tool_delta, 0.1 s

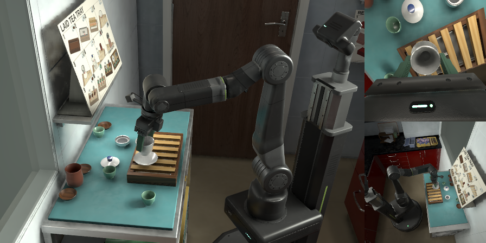R -111 796 1155, -19 98 9, 41 0 91, 65. Base. Camera 927, 1 52 85, 100 -2 0

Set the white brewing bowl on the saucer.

R496497501500500501490 B500500500
